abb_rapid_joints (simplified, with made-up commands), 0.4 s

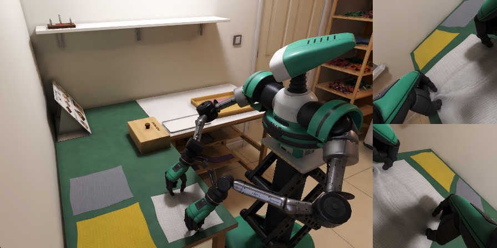R joints 61 36 -71 98 31 -67 56, 558 -81 15, 1 0 -100, 99 12 1, 20, tips 15 19 125, 15 65 126, 7 43 74, -10 40 66, -21 39 59. L joints 52 38 -59 99 30 -68 48, 563 120 16, 1 1 -100, -99 12 -1, 10, tips 15 -31 124, 15 -68 127, 6 -44 74, -10 -41 66, -21 -39 60. Torso joints 246. Base. Camera 875 731 815, -36 -81 -47, -91 41 0
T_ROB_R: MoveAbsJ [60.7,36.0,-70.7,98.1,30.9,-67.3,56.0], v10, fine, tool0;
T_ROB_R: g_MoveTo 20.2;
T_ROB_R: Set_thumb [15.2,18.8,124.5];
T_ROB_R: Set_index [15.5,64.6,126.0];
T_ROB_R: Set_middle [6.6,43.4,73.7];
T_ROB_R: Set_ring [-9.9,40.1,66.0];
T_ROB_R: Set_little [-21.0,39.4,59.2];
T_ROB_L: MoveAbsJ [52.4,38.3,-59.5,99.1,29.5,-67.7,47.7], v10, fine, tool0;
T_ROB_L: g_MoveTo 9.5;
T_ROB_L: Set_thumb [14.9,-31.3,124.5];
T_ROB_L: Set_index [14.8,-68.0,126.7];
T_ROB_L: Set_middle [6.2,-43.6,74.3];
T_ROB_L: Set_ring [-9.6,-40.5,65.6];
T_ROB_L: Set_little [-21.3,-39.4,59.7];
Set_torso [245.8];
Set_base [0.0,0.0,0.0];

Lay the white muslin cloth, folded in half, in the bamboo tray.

T_ROB_R: MoveAbsJ [60.6,35.9,-70.9,97.9,31.0,-67.3,55.9], v10, fine, tool0;
T_ROB_R: g_MoveTo 0.0;
T_ROB_R: Set_thumb [18.2,55.8,112.5];
T_ROB_R: Set_index [21.0,33.8,112.6];
T_ROB_R: Set_middle [6.6,43.5,68.4];
T_ROB_R: Set_ring [-9.9,40.0,60.8];
T_ROB_R: Set_little [-20.2,39.5,55.1];
T_ROB_L: MoveAbsJ [52.2,38.3,-59.7,98.9,29.8,-67.8,47.6], v20, fine, tool0;
T_ROB_L: g_MoveTo 0.0;
T_ROB_L: Set_thumb [18.8,-62.2,111.3];
T_ROB_L: Set_index [21.6,-31.2,110.7];
T_ROB_L: Set_middle [6.2,-43.7,69.5];
T_ROB_L: Set_ring [-9.5,-40.5,60.9];
T_ROB_L: Set_little [-20.4,-39.4,56.3];
Set_base [-0.2,0.1,0.0];
